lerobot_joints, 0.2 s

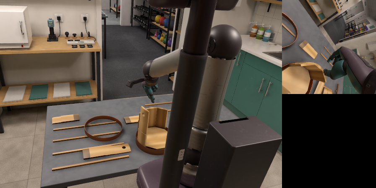R joints 37 2 50 121 -51 33 43, 475 1 199, 1 -34 -94, 100 0 1, 14, tips 15 26 125, 15 67 126, 6 44 74, -10 40 66, -21 39 60. Torso joints 669. Base. Camera -415 376 729, 83 -30 -47, -30 -95 7
{"j1.pos": 37.4, "j2.pos": 2.2, "j3.pos": 49.9, "j4.pos": 120.6, "j5.pos": -51.2, "j6.pos": 32.7, "j7.pos": 43.0, "grip.pos": 15, "thumb_x.pos": 14.6, "thumb_y.pos": 26.1, "thumb_z.pos": 124.6, "index_x.pos": 15.1, "index_y.pos": 67.4, "index_z.pos": 125.9, "middle_x.pos": 6.3, "middle_y.pos": 43.7, "middle_z.pos": 74.2, "ring_x.pos": -10.3, "ring_y.pos": 40.4, "ring_z.pos": 65.6, "little_x.pos": -21.3, "little_y.pos": 39.1, "little_z.pos": 59.6, "t1.pos": 668.8, "forward.pos": 0.0, "left.pos": 0.0, "turn_left.pos": 0.0}

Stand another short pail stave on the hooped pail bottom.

{"j1.pos": 37.3, "j2.pos": 2.3, "j3.pos": 50.0, "j4.pos": 120.5, "j5.pos": -51.5, "j6.pos": 32.9, "j7.pos": 43.4, "grip.pos": 15, "thumb_x.pos": 14.8, "thumb_y.pos": 25.7, "thumb_z.pos": 124.6, "index_x.pos": 15.0, "index_y.pos": 67.1, "index_z.pos": 125.9, "middle_x.pos": 6.1, "middle_y.pos": 43.0, "middle_z.pos": 74.4, "ring_x.pos": -10.4, "ring_y.pos": 40.6, "ring_z.pos": 65.7, "little_x.pos": -21.0, "little_y.pos": 39.1, "little_z.pos": 59.5, "t1.pos": 668.8, "forward.pos": 2.4, "left.pos": 36.4, "turn_left.pos": 0.1}
